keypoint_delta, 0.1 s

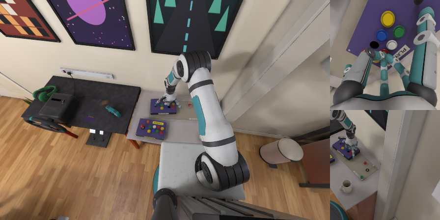R 38 909 580, 0 100 1, 23 -1 97, 0, tips 0 -6 142, 100 -33 140, 6 4 143, -7 4 142, -101 -33 140. Camera 971, 0 87 49, 100 0 0

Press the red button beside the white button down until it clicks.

R501495498500499498500500498t500504498i502500499m496498498r505498498l499499499
